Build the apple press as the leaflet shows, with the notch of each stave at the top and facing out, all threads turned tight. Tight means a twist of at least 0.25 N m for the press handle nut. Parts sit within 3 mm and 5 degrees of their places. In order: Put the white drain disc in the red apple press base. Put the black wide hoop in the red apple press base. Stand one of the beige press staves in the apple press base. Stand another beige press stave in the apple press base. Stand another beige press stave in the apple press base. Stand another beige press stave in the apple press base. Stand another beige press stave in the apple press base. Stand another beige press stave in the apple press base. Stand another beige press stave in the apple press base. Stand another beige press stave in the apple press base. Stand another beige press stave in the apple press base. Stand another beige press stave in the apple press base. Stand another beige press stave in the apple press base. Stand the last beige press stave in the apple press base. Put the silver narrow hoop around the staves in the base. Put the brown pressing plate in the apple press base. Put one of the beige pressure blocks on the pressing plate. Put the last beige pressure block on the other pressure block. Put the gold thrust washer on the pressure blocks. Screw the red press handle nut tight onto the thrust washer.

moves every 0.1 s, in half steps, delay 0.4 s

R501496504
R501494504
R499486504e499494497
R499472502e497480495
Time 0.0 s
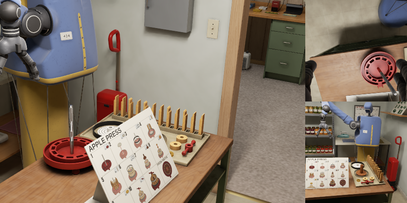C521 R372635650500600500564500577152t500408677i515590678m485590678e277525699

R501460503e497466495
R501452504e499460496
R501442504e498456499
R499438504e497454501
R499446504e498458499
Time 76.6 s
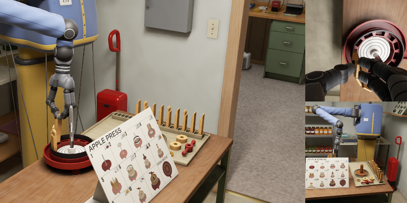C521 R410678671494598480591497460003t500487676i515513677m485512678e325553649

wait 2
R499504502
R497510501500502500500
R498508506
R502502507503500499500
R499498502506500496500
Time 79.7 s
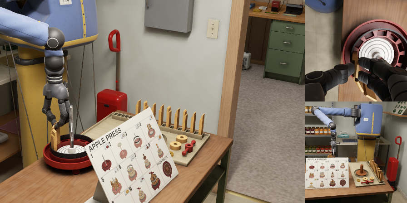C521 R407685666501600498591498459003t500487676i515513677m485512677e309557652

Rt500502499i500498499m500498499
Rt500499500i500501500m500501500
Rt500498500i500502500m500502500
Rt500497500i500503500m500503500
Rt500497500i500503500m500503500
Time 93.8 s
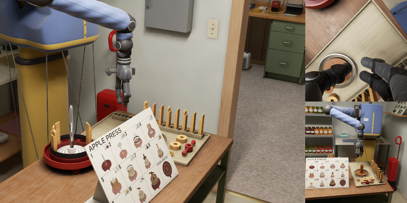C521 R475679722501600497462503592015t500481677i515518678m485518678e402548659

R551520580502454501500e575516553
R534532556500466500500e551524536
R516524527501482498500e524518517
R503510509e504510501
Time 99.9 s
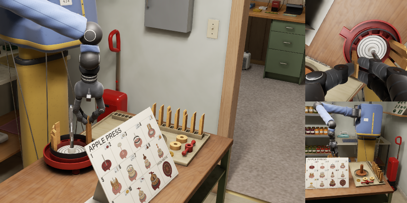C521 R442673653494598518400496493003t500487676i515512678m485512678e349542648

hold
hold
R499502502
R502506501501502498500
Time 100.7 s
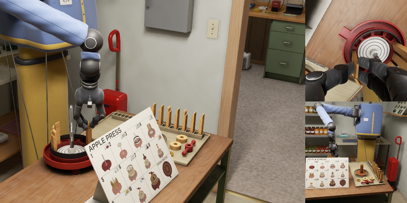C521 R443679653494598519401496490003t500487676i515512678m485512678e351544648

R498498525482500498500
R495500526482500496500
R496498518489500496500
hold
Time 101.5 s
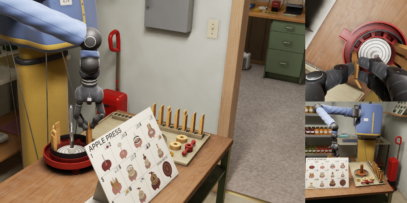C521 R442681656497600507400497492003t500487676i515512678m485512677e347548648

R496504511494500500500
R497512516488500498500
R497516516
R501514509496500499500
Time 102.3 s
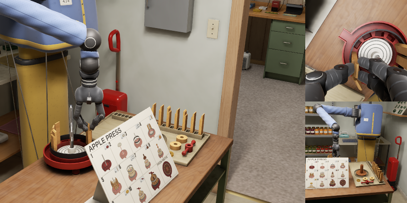C521 R442683658498600502400498492003t500487676i515512678m485512677e347549648

hold
Rt500508497i500492497m500494498
Rt500503499i500497499m500498499
Rt500499500i500501500m500501500
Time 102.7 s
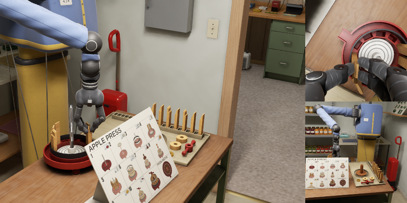C521 R442686658497600501400497492003t500487676i515512678m485512677e349550647

Rt500498500i500502500m500502500
Rt500497500i500503500m500503500
Rt500497500i500504500m500503500
hold
Rt500498500i500503500m500502500
hold
Rt500499500
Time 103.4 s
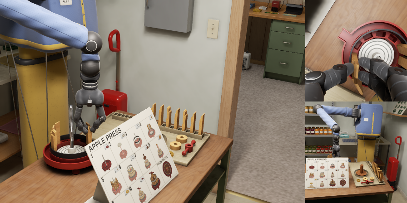C521 R442686658497600501400497492008t500484676i515514678m485515678e349550647

R499490504
R499466504
R504442508500502500500
R523440533500506500500e516476503
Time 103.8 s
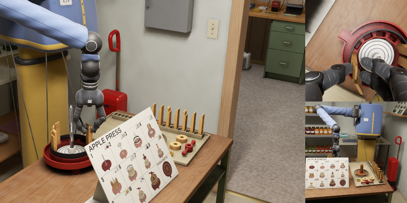C521 R442686658497600501400497492014t500481676i515518678m485517678e349550647

R543456565500508500500e539478503
R561480588501510498500e568494504
R567498596501514498500e577504505
R568506599501514498500
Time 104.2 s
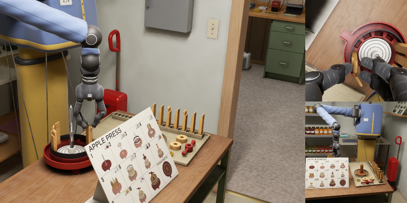C521 R443678659498600501400498493014t500481676i515518678m485517678e347547648

R568506599501514498500
R568504599501516498500
R568506599499516497500e592510516
R568506599499516496500e590510520
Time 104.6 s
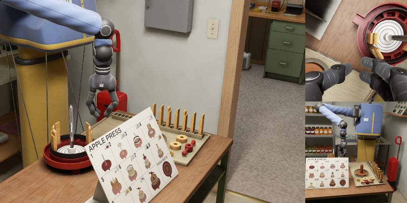C521 R455675676499600501400499502014t500481676i515518678m485517678e360544649

R567506601499516496500e593512525
R565506600499516496500
R568504599499516497500
R568506599501516498500
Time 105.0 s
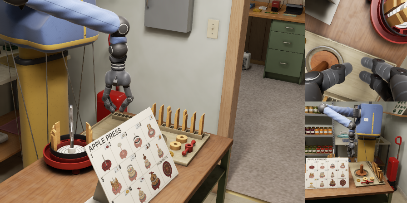C521 R470677696500600500401500512014t500481676i515518678m485517678e379547651

R568508599501516498500e594520540
R568506599499516496500e594516546
R568504599499514496500e594516553
R568506599499512497500
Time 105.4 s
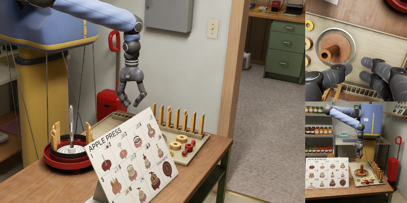C521 R484679717502600499403502524014t500481677i515518678m485517678e400549658

R565508596499512497500
R550520576499510497500
R533532551499508497500
R516522527
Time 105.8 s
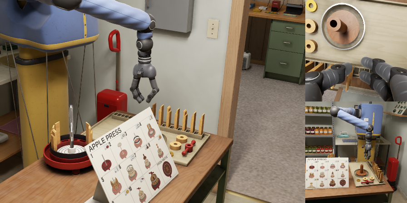C521 R498681737503600499406504535014t500481677i515518678m485517678e421552668

R503508509
hold
hold
R499512504
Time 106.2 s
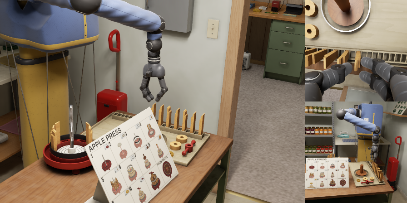C521 R508685750504600497409505540014t500481677i515518678m485517678e436558679

R500528506502498501500
R498532506
R499526502501500498500e501518498
R499516502
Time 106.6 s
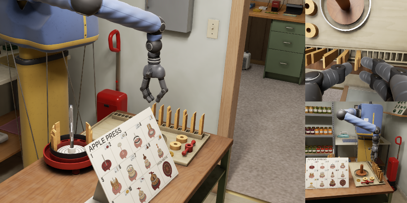C521 R508686750505600498409505541014t500481677i515518678m485517678e437559679

R499508502
hold
hold
hold
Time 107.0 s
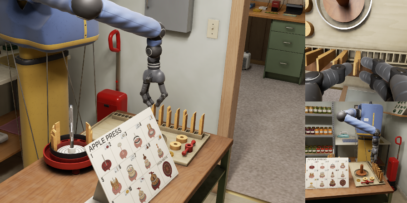C521 R508693751505600498409505540014t500481677i515518678m485517678e437563680

Rt500505500i500494499m500496500
hold
Rt500505500i500495500m500496500
Rt500505500i500496500m500496500
Rt500501500i500501500m500501500
Rt500504498i500497499m500497499
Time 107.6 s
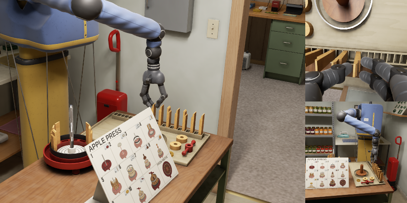C521 R508694751505600498409505540012t500482677i515517678m485517678e437563679

Rt500508496i500493497m500494497
Rt500511495i500490496m500491496
hold
hold
R499482504
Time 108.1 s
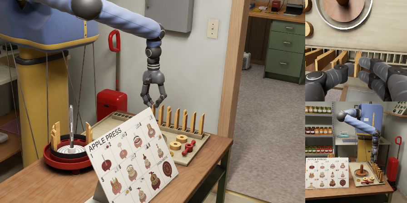C521 R508693751505600498409505540005t500486677i515514678m485514678e437563679

R499452504
R493428496500504500500
R480422485500514500500
R459434465502524501500e446464461
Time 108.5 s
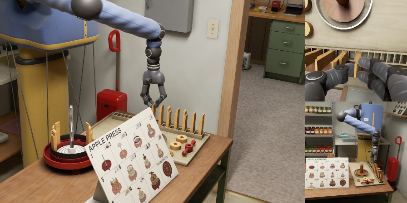C521 R508694751505600499409505540003t500487676i515513678m485513677e437563679

R433462442504534499500e416480442
R418480424504542499500
R411488419506548500500
R412488422505550497500
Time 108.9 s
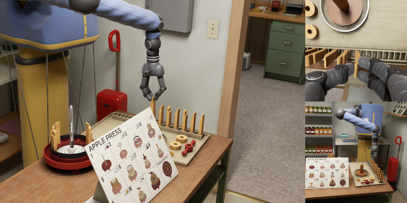C521 R506682749506600498411506544003t500487676i515513678m485513677e434556677

R412488424505552497500e374506443
R412488424505552497500e369504450
R414486423503554497500e365502455
R412486422503554497500e363506462
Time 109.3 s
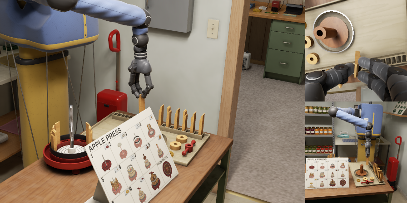C521 R491676735506600500427505568003t500487676i515513678m485513677e414554664

R412486422503554497500e360502470
R412488422504554495500e354504476
R412486424502554494500
R412486424501552496500
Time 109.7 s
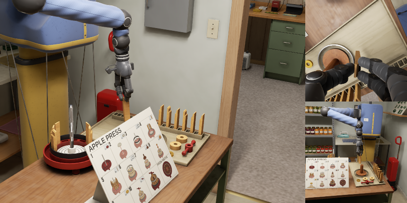C521 R472674718509600501458504590003t500487676i515513678m485513677e386554653

R412490424499550496500
R412486422499548496500e365504507
R412486424499546496500
R423496434499538497500
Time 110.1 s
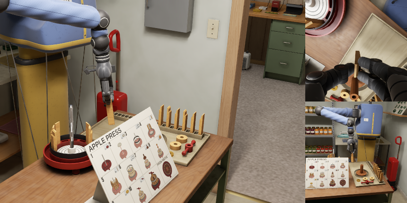C521 R454671701514599499496502600003t500487676i515513678m485513677e356554647

R443516451499530497500
R468520470498518499500
R487512489
hold
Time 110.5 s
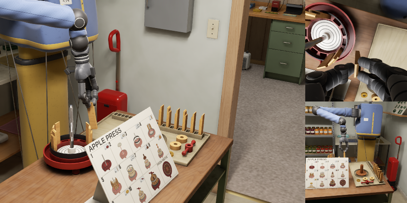C521 R438669686516599495527501596003t500487676i515513678m485513677e328556648

hold
hold
hold
R496512505498500499500
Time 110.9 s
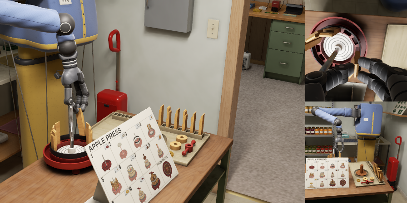C521 R427672677516598491544501590003t500487676i515513678m485513677e317559650

R496526507496500499500
R497528508
R500520506
R501510504
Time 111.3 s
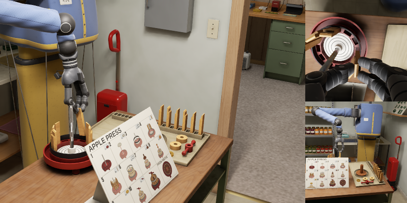C521 R427672677516598491544501590003t500487676i515513678m485513677e317559650

hold
hold
hold
R501502504499498497500
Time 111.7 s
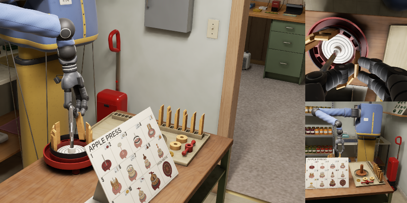C521 R427678677516598490544502590003t500487676i515513678m485513677e317561650

R503508505e493502502
R499506504
R499500504i500490496m500492498
R503496503503500505500
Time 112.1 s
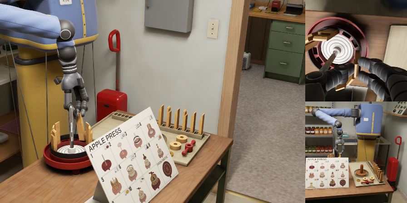C521 R427679677516598490544502590003t500487676i515513678m485513677e317562650

R511498499504500512500
R519500494505500516500
R520502490504500518500
R513500494504500514500
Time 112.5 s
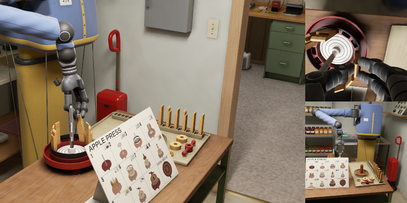C521 R427680678517598489543502590003t500487676i515513678m485513677e317562650

hold
hold
hold
R506504500498500506500
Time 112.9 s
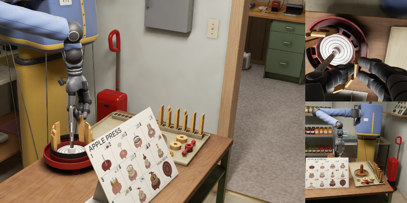C521 R430681676508599493543503590003t500487676i515513678m485513678e328560648

R512514496496500511500
R513518498494502513500
R508516503493502508500
R501510504494500504500
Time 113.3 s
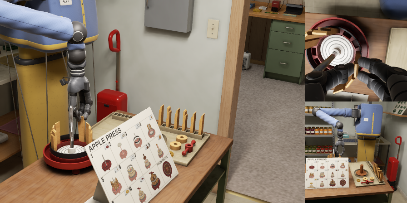C521 R430681676505600494543504590003t500487676i515513678m485513678e330560648

R497506503
R497502501497500501500
hold
hold
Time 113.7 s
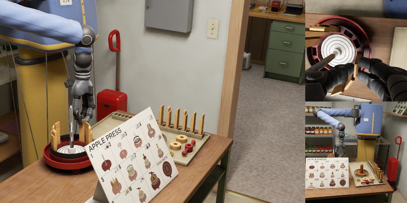C521 R432685675498600491543509590003t500487676i515512678m485513678e341560647

hold
R499502504500500500500t500505498i500496499m500496499
Rt500501500i500500501m500500501
Rt500499500i500502500m500502500
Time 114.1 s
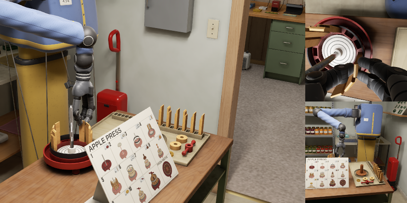C521 R432685675497599489543511590003t500487676i515512677m485512678e342561647

Rt500498500i500503500m500503500
Rt500497499i500505500m500505500
hold
Ri500505501m500505501
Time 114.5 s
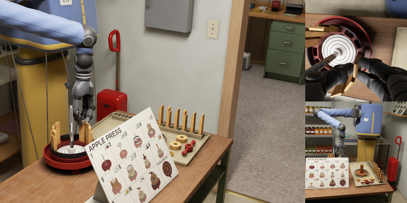C521 R432685675497599489543511590004t500486677i515512677m485512678e342561647

Rm500505501
Ri500505502m500502501
Ri500505502m500499500
R499482504i500505502m500499500
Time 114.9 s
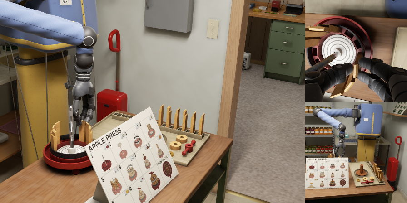C521 R432685675497599489543511590009t500482676i515514676m485514677e342561647

R501450504500498500500i500505502e485476501
R521436520500488500500t500499500i500501501e513448500
R552448547500474500500i500499500e563442502
R584470570502462501500e600458504
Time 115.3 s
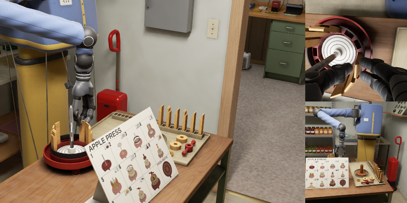C521 R432685675497599489543511590012t500482676i515515676m485518678e342561647

R595498583502454501500e613490509
R598504584502450501500e611500510
R596504583502448501500m500501500e611502514
R596506585502446501500e613506521
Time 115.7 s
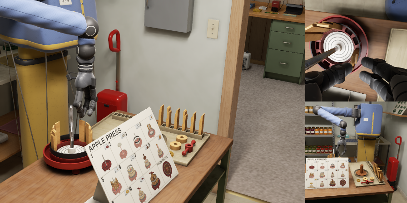C521 R437675679499599489534511593014t500481676i515519678m485517678e348552647

R593506586503444499500e606508525
R596506585503444499500e604506529
R598506584502442501500e605506533
R598508584502442501500e605508540
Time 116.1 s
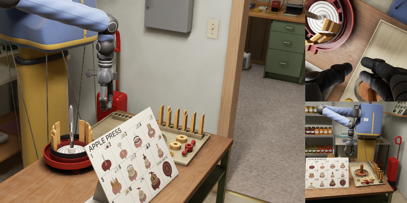C521 R457676695501600490500510600014t500481676i515518678m485518678e373550650

R598506586502444501500e603506545
R598504584502446501500e600506548
R596506585502448501500e600508555
R596506583500450500500e600510561
